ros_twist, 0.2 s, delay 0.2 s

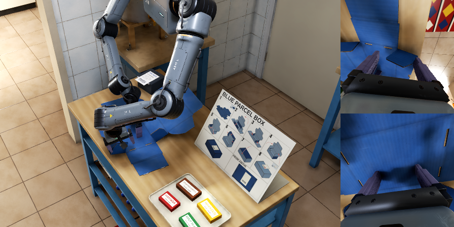R 212 -11 15, 0 0 -100, -1 -100 0, 93. L 327 116 71, -24 -21 -95, 97 -14 -21, 94. Base. Camera 659 1280 1282, -34 -68 -65, -89 45 0

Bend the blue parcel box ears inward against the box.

right_twist: {linear: {x: 0.000, y: 0.000, z: 0.000}, angular: {x: 0.00, y: 0.00, z: 0.00}}
right_gripper: {position: 0.094}
left_twist: {linear: {x: -0.072, y: -0.009, z: 0.042}, angular: {x: 0.32, y: -0.03, z: -0.07}}
left_gripper: {position: 0.066}
cmd_vel: {linear: {x: 0.000, y: 0.000}, angular: {z: 0.00}}
